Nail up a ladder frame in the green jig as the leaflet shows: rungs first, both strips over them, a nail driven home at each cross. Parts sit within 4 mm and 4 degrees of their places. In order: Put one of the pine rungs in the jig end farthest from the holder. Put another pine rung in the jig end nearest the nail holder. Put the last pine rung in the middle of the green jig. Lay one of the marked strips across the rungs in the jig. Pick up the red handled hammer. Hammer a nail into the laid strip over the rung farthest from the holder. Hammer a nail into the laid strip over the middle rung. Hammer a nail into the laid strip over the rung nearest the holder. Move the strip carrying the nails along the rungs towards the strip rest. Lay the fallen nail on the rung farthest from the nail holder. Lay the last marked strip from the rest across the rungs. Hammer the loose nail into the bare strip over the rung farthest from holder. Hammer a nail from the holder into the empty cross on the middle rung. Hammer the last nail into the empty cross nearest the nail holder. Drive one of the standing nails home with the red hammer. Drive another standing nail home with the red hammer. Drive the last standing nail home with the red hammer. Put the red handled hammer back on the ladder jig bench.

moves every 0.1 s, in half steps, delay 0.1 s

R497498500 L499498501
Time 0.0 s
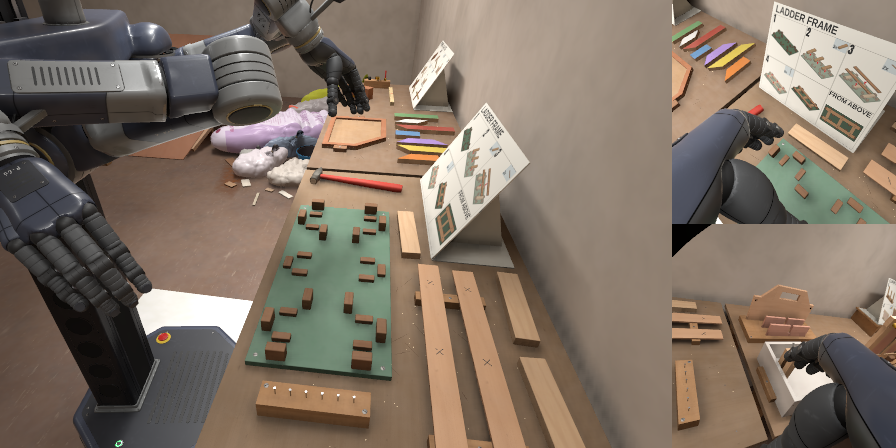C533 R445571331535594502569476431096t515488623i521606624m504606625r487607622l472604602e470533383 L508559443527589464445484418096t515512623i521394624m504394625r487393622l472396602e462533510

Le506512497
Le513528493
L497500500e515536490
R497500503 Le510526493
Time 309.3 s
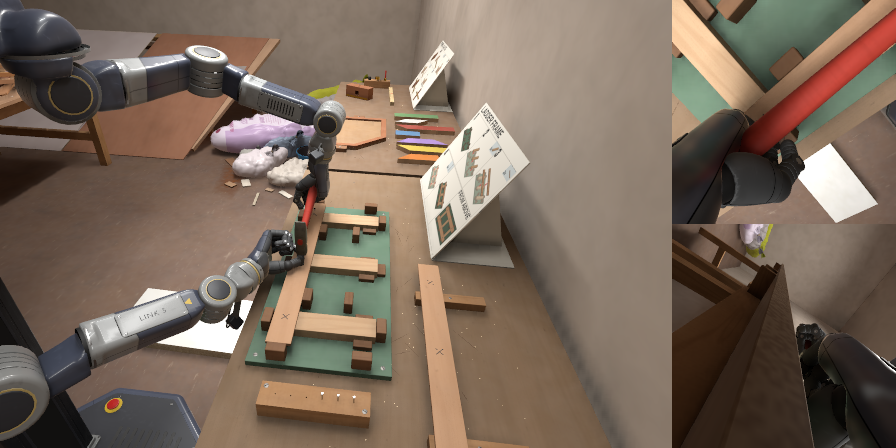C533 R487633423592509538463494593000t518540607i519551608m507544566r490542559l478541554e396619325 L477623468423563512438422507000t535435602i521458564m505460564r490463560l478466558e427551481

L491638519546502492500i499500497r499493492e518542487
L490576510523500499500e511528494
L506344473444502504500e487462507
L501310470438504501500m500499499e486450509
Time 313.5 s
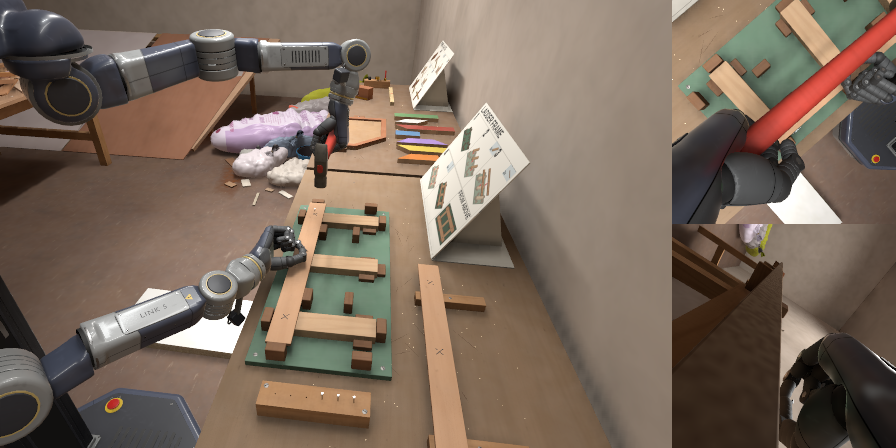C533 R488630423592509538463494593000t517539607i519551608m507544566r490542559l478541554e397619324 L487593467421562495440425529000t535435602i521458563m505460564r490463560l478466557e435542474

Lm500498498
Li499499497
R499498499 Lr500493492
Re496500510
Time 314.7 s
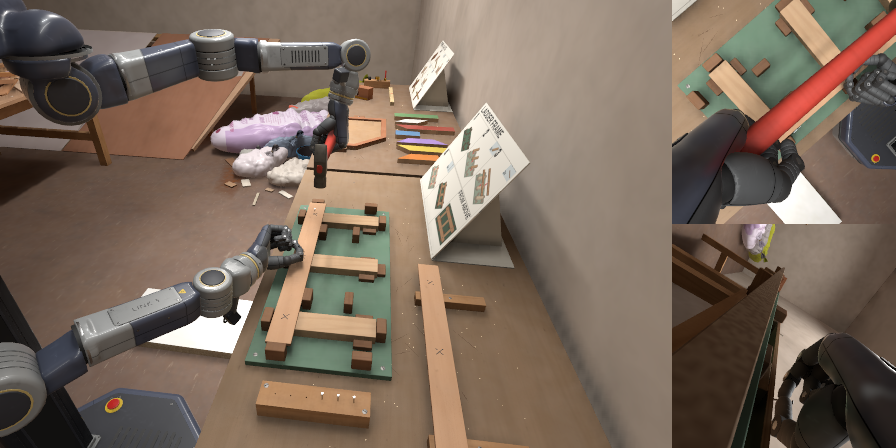C533 R485630423591513538462496592000t517539607i519551608m507544566r490542559l478541554e393620325 L486593467421561495440425529000t535435602i520458564m505459564r490463560l478466557e435541474

R472498495490498513500
R473502494490498513500 Li501499496
R481510493492500509500e498502496
R490514496496502504500
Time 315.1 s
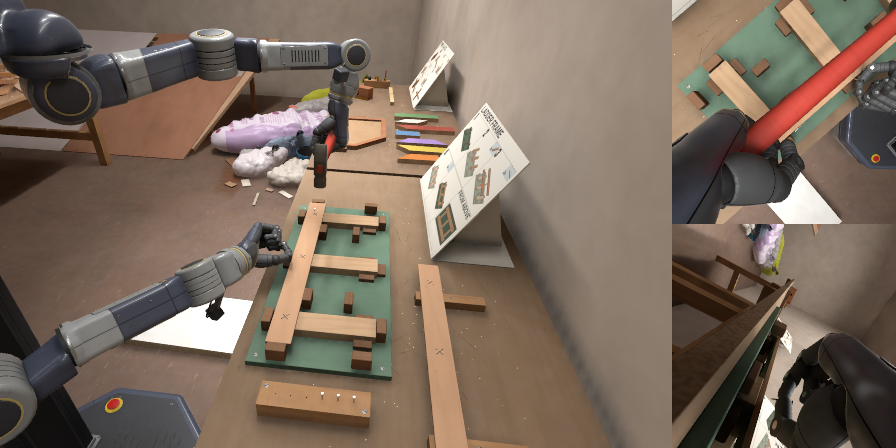C533 R479631421589525538461499592000t517539607i519551608m507544566r490542559l478541554e392620322 L486593467421561495440425529000t535435602i521458564m505460564r490463560l478466557e435541474

R500510500
R503504503 Lm500499498
R506498503 Li500499497
R507498501
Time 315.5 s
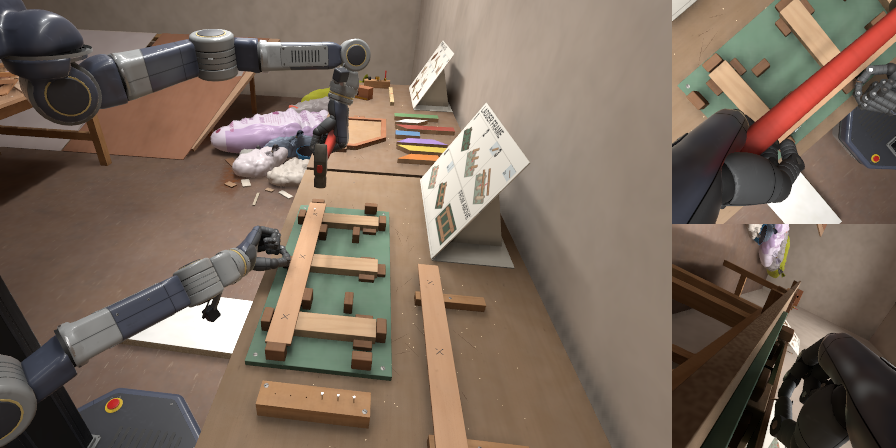C533 R479634422589527537462500593000t517539607i519551608m507544566r490542559l478541554e392620322 L486593467421561495440425529000t535435602i521458564m505460564r490463560l478466557e435542474

R507498501
R504498501
R501496501 Li499499497
hold
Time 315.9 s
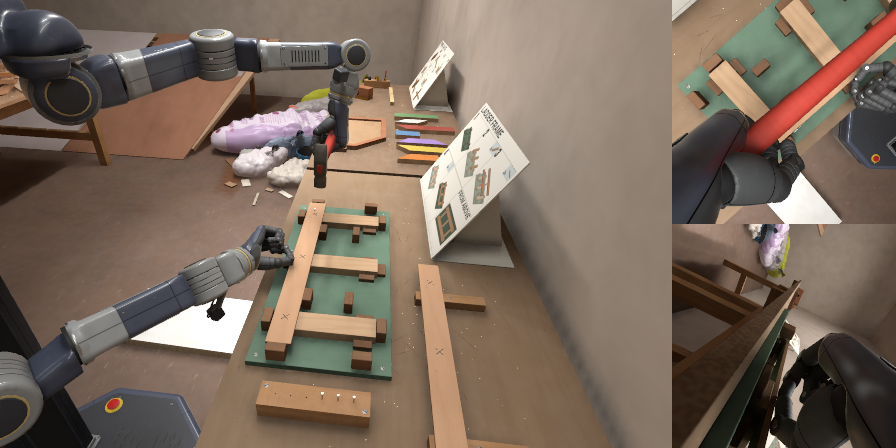C533 R481634422589527537462500593000t518540607i519551608m507544566r490542559l478541554e394620323 L486593467421561495440425529000t535435602i521458564m505460564r490463560l478466557e435541474

R499492499
R498486496
R500482497
R499482499
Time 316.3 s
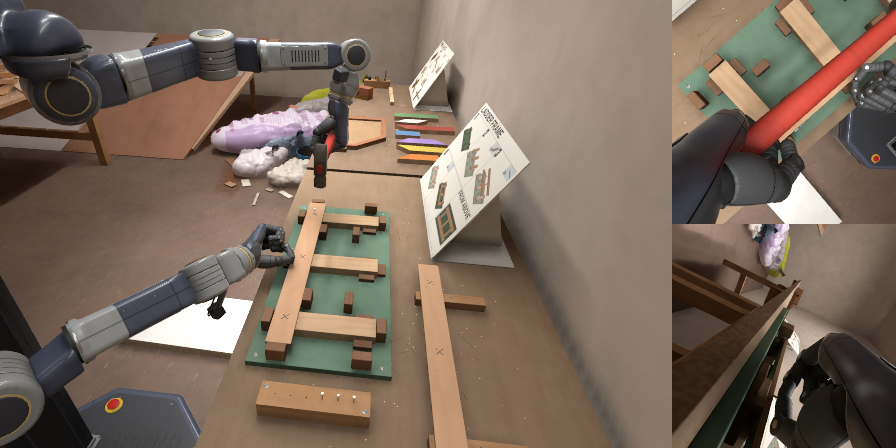C533 R481632422589527537462500593000t518540607i519551608m507544566r490542559l478541554e394620323 L486593467421561495440425529000t535435602i520458564m505460564r490463560l478466557e435541474

R503488500504498496500
R510496501508500488500 Li500499496
R514500500511500486500
R516500498508500486500
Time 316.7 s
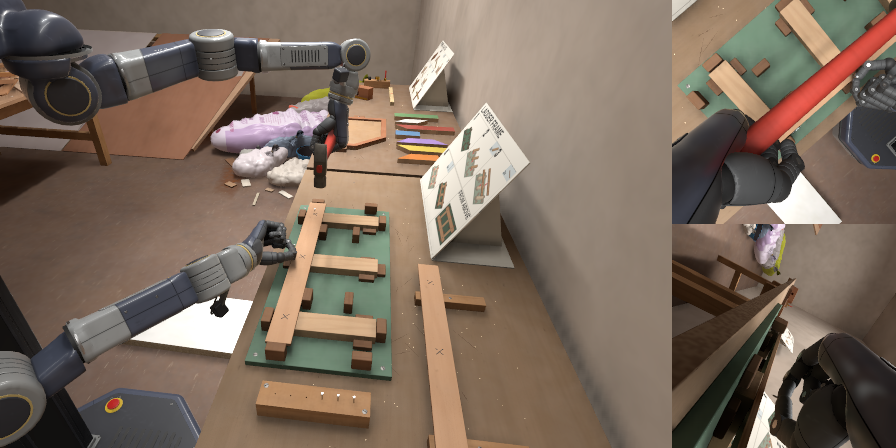C533 R482630423590523538462499592000t518540607i519551608m507544566r490542559l478541554e395619323 L486593467421561495440425529000t535435602i520458564m505460564r490463560l478466557e435541474

R514500497507502487500 Li501499496r499493492
R511498497508502488500e499498510
R506498497
R503496497501500496500
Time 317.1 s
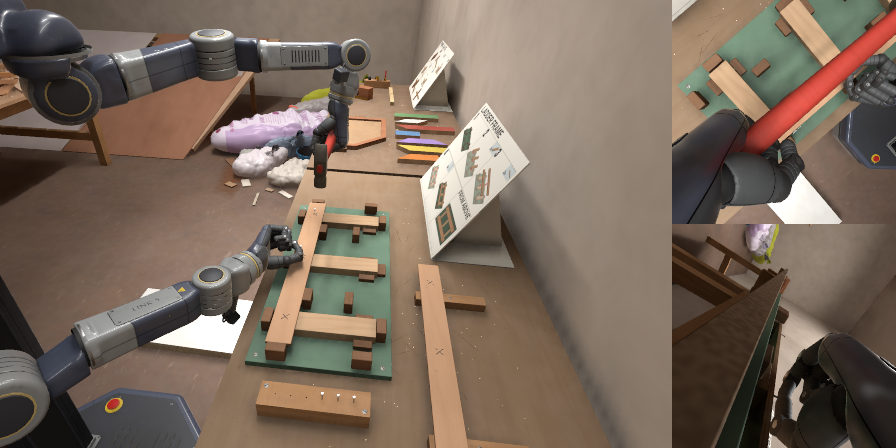C533 R486630423592512538462497592000t518540607i519551608m507544566r490542559l478541554e396619323 L486593467421561495440425529000t535435602i521458564m505460564r490463560l478466557e435541474

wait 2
Li500498497
hold
R496496499
R494496500 Li499499496l500493491
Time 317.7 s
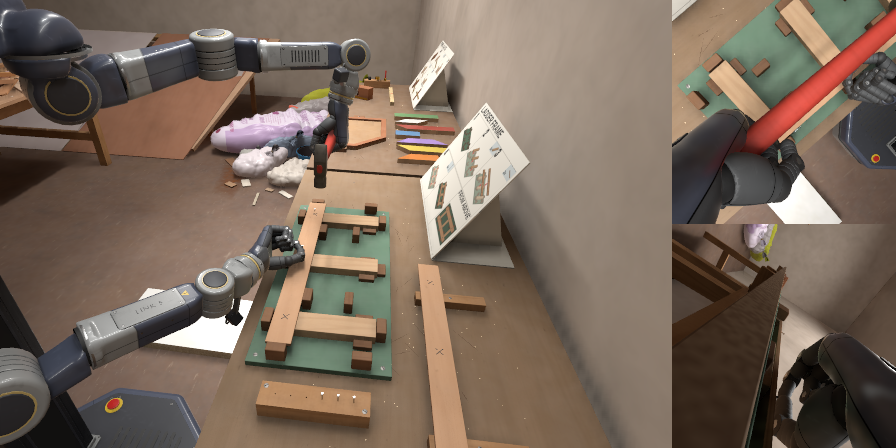C533 R487630422592510538462497592000t518540607i519551608m507544566r490542559l478541554e396619324 L486593467421561495440425529000t535435602i521458564m505460564r490463560l478466557e435541474

R496498499
hold
hold
R497500497497500503500 L480506495496502502500
R497502497496500507500 L466516492497506503500
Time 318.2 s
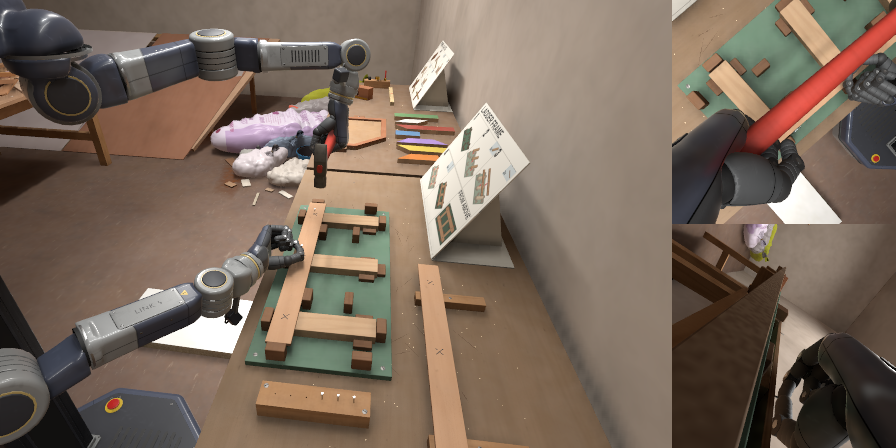C533 R486630423592510538462497592000t518540607i519551608m507544566r490542559l478541554e396619324 L486593467421561495440425529000t535435602i520458564m505460564r490463560l478466558e435541474

R498502496496500507500 L464518494497508503500i500499497
R498504496496500504500 L470512494497506503500
R500504497 L483506495
R499504499 Li501499496l500493490
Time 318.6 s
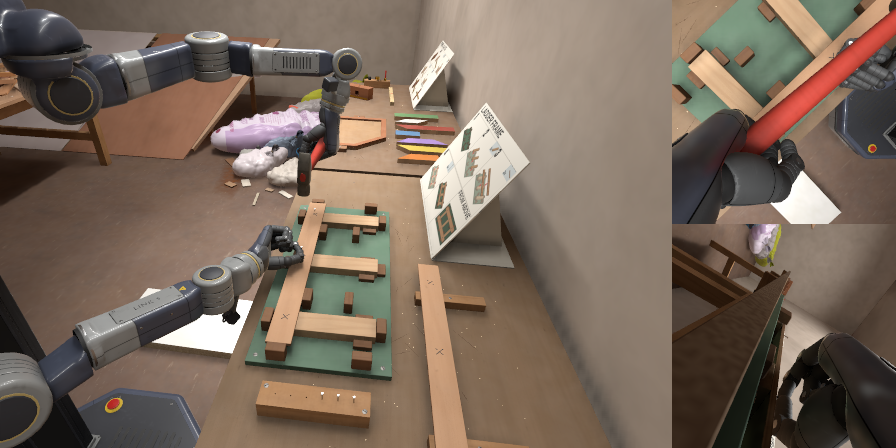C533 R486631422591516538462498593000t518540607i519551608m507544566r490542559l478541554e398618322 L480597466419559500444423531000t535435602i520458564m505460564r490463560l478466558e430543478

R496504499
R496502499
R497502497
hold
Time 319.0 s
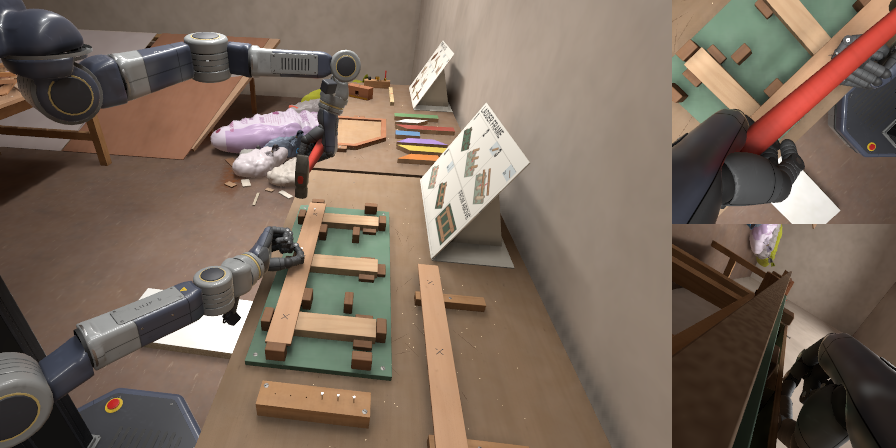C533 R486632422591516538462498593000t517540607i519551608m507544566r490542559l478541554e398618322 L479597466419559500444423530000t535435602i521458564m505460564r490463560l478466557e430544479

Rt501505498i501496497m500500499r500500499l500500499
Rt501505497i501495496m500500498r500500498l500500498 Li500499497
Rl500501498
hold
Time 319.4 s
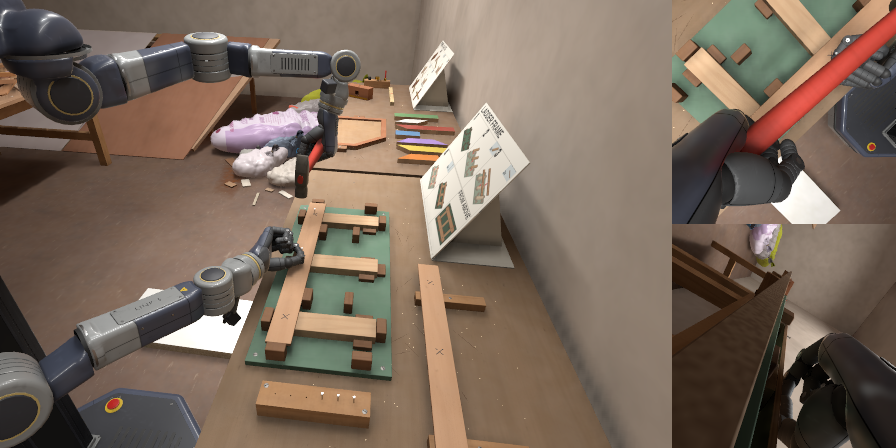C533 R486632422591516538462498593000t517540607i520551608m507544565r490542558l478541553e398618322 L479597466419559500444423530000t535435602i521458564m505460564r490463560l478466557e430544479

Rt501505497i501494496r500501499 L496510499500500497500
Rm500501499 L486580500524496492500i499499496e481520515
L475658501549490486500e471536519
L470688499559488482500e483552512
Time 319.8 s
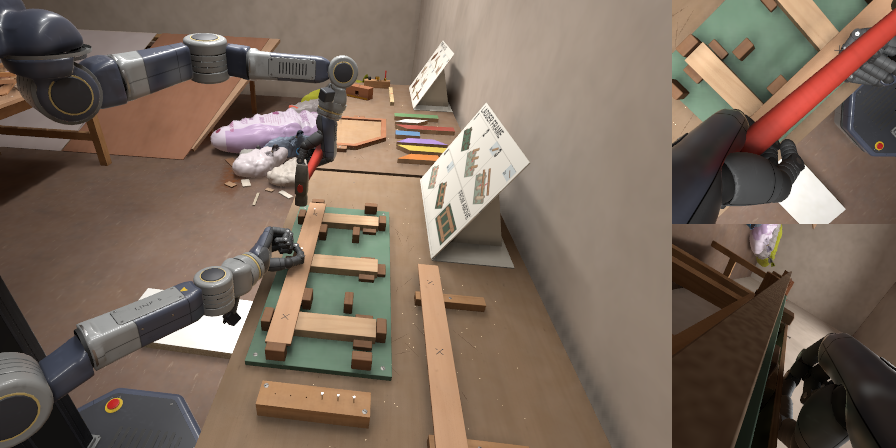C533 R486632422591516538462498593000t517540606i520551608m507544564r490543557l478542552e398618322 L478605467420560504442422523000t535435602i521458563m505460564r490463560l478466557e428545480

L489574497521496490500i500499497e493524504
Rt500505498i500495497 L510414498470506505500r499493492e500478500
Ri500496498m500499501r500499501l501499501 L521322501445512514500m500499499e522454485
Rt500504498m500499502 L515372495459510508500e519470485
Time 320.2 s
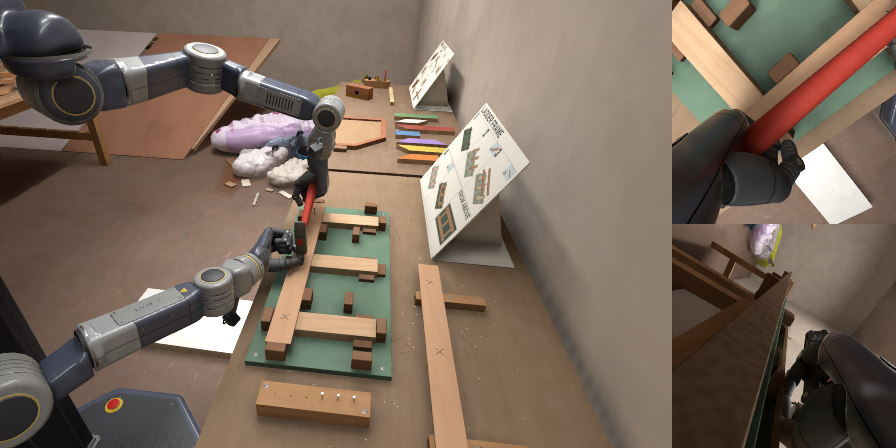C533 R486633422591516538462498592000t518540606i519551608m507545563r490543557l478542552e398618322 L476619467423562510438422510000t535435602i520458563m505459564r490463560l478466558e426549482

R497498497i501496498 L493534496510498496500e496512504
Rt500503498i500497498l500500501 L474662498551488488500e480544512
Rm500500501r500500501 L476650499546490486500i501498498e493540504
Ri501497498 L500492497494502497500e499500501
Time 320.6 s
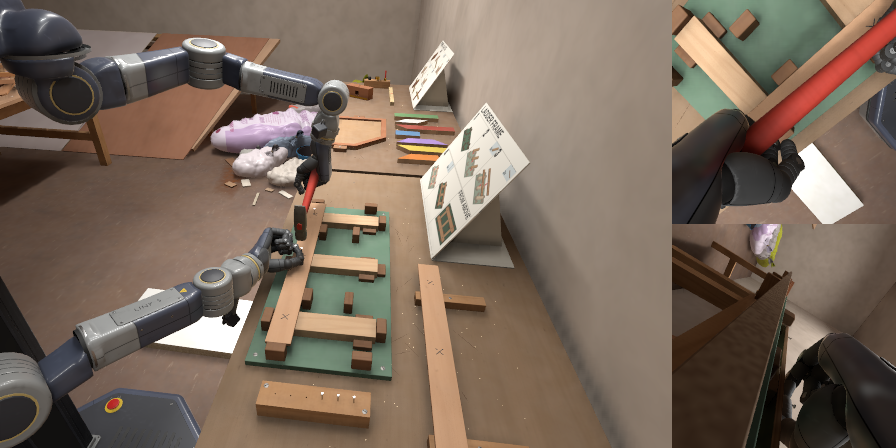C533 R486633422591516538462498593000t518540607i519551608m507544565r490542558l479541553e398618322 L476621467423563512438422507000t535435602i520458563m505459564r490463560l478466558e426549481

Rt499504498i501496498 L517356500454510511500e510464493
Ri501496497 L523312497442512517500m500500498e529454475
Rt500503499 L513372493458510509500r499493492e526472478
L503452494
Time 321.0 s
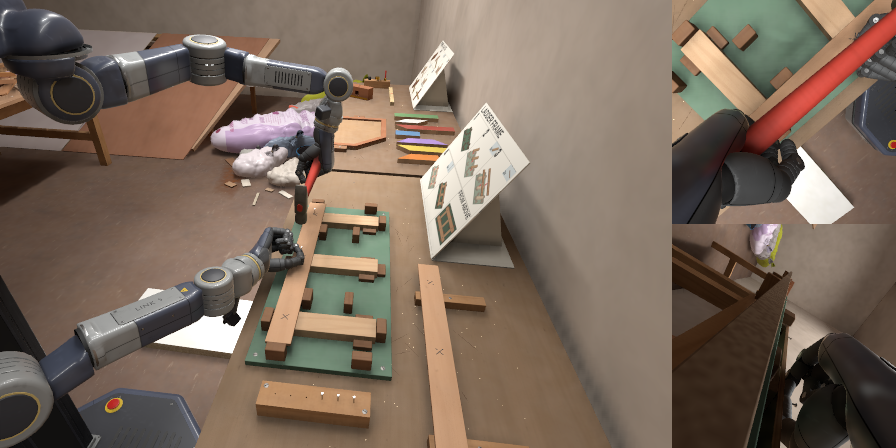C533 R486633422591516538462498593000t518540606i519552608m507544566r490542559l478541553e398618322 L478603467420560503443422525000t535435602i521458564m505459564r490463560l478466557e429544480

Ri501497498m500500501
hold
Ri500497498l501500501
Ll499494490
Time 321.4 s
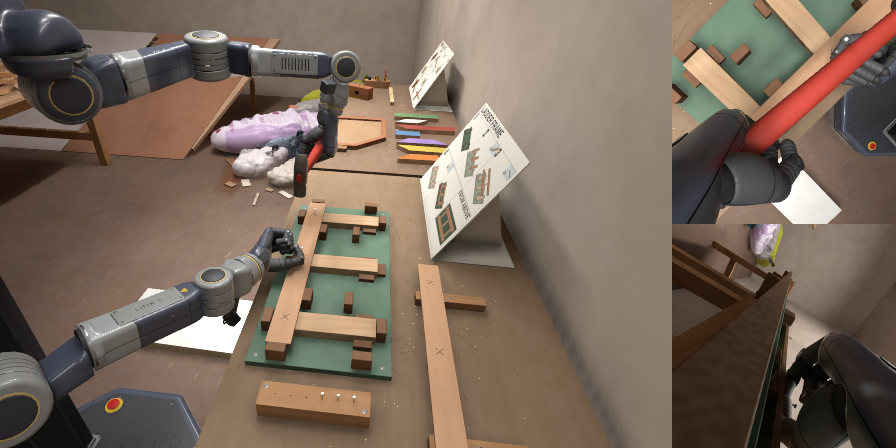C533 R486633422591516538462498593000t518540606i520552608m507544567r490542559l478541553e398618322 L479598467419559501444423531000t535435602i521458564m505460564r490463560l478466557e430543479

Rr500500501 L497498500
R497500497m500500501l500499501 L499502504500498500500
L499504504501498499500l500493490
Li500499497r500493493
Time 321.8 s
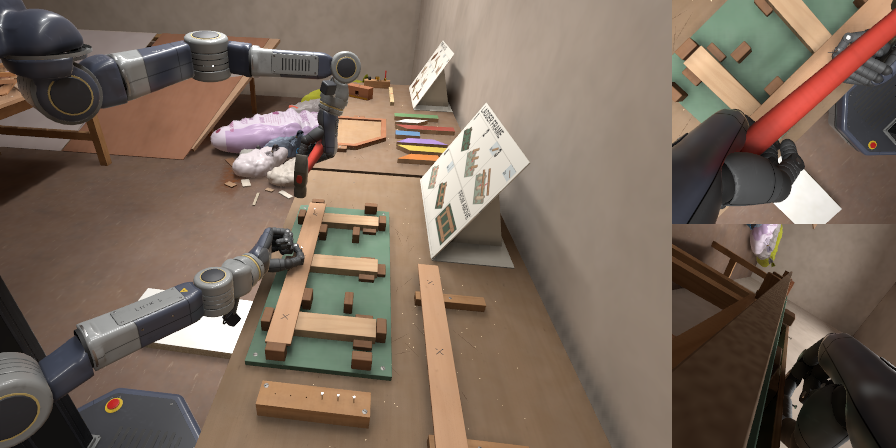C533 R486633422591516538462498593000t518540606i519552608m507544567r490542560l479541554e398618322 L479598467419558501445422530000t535435602i521458564m505460564r490463560l477466557e430543478

L497496497
Ri501497499r500499501
Rt500502499 Lr499493492
Rm500500501
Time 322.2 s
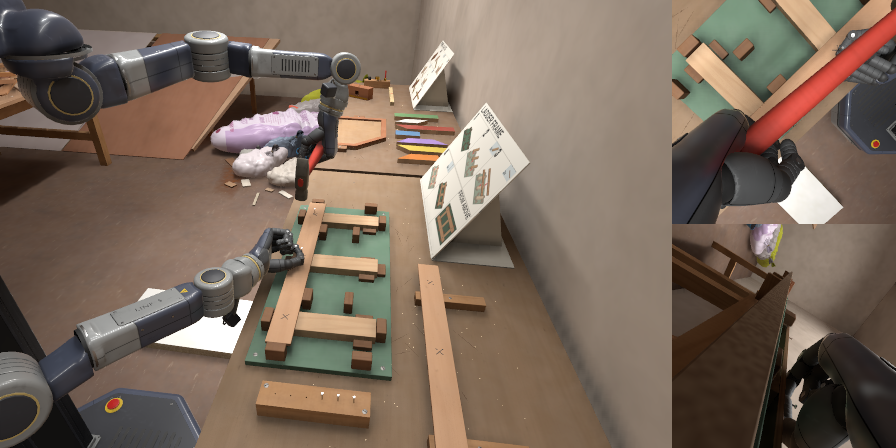C533 R486633422591516538462498593000t518540607i519552608m507544568r490541560l479540555e398618322 L479599467419559502444422529000t535435602i521458564m505460564r490463560l478466557e430543479

Ri500498499l500500501
Rm500500501r499500501 Li499499497
Ll500493490
Rm500500501r500500501
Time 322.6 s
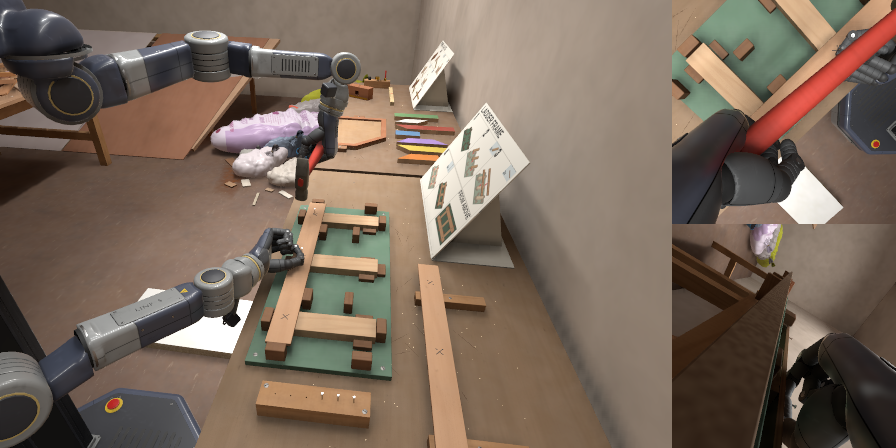C533 R486633422591516538462498593000t518540607i519551608m507544569r490541561l478540556e398618322 L479599467419559501444422529000t535435602i520458564m505460564r490463560l478466557e430543479

Li500499497
L490546496513496495500
L479624496538490486500e476534522
L472674495553488482500e479546516
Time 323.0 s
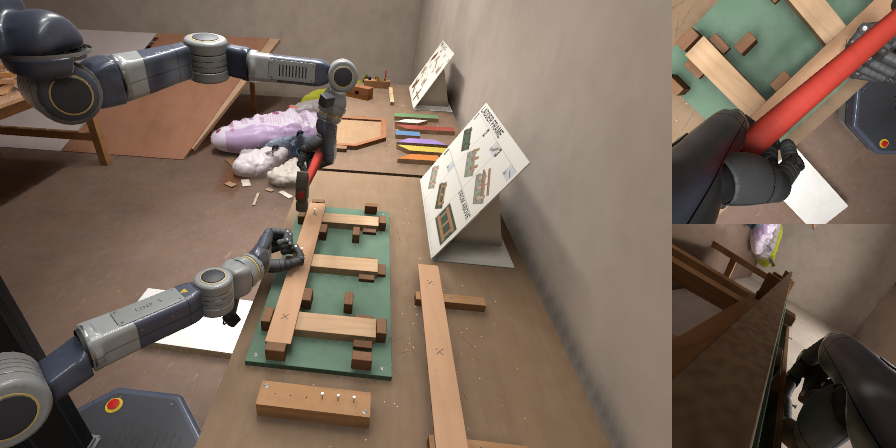C533 R486633422591516538462498593000t518540607i519551608m507544569r490541562l478540556e398618322 L478607467420560505442421520000t535435602i520458564m505460564r490463560l478466557e429544479

R499498499 L476648493546490483500i501499497e494540503
L497506494501500496500m500499498e497504503
R497496500500500500500t498502499 L514374505462510511500r499493493l500494489e504468496
L523318505445516517500e528452480
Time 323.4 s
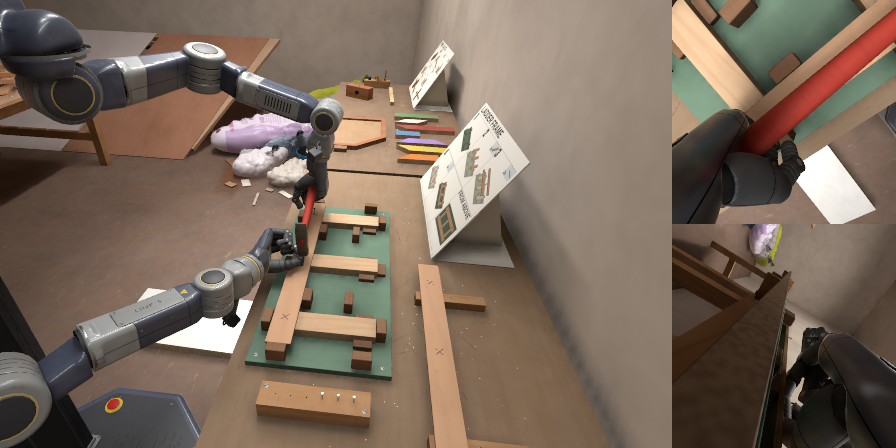C533 R486633422591516538462498592000t518540607i519552609m507544569r490541562l478540556e398618322 L476622467423563511437423507000t535435602i521458563m505460564r490463560l478466558e426550482

L518358498455512512500
R498498496t500502499 L507436496479506505500
L497484497493502502500
Li500499497
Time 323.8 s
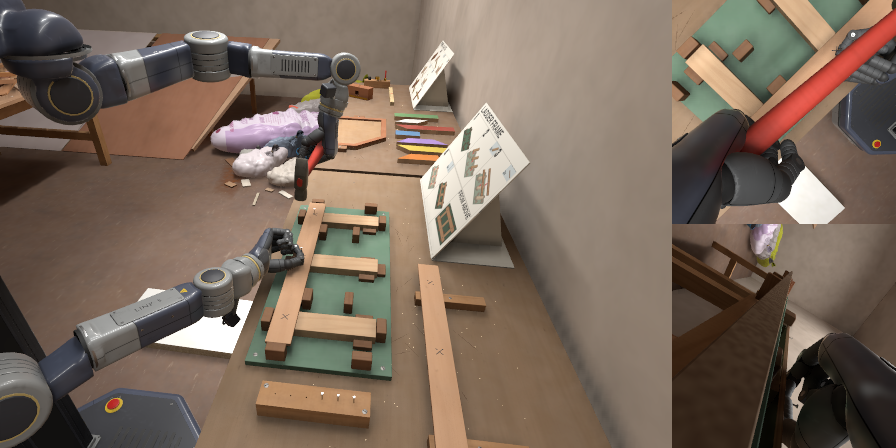C533 R486633422591516537462498593000t517540607i519552609m507544569r490541562l478540556e398618322 L479599467419559502444422529000t535435602i521458564m505460564r490463560l478466557e430543479

hold
Rl501500501
hold
L493534496510496496500
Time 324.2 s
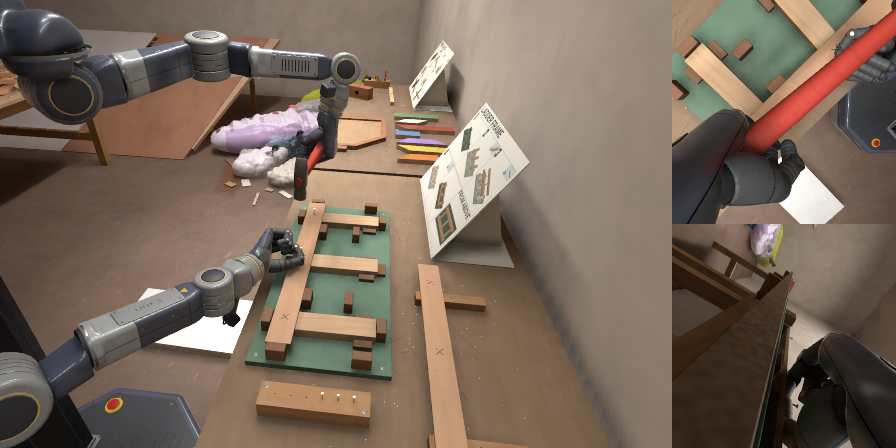C533 R486633422591516537462498593000t517540607i519552609m507544569r490541562l479540556e398618322 L479599468419559502445422529000t535435602i521458564m505460564r490463560l478466557e430543479

L482612496534490488500i499499497e476528519
L472672495553486482500e479546516
L473662494551488482500e492546506
L494524494506498494500e499508501
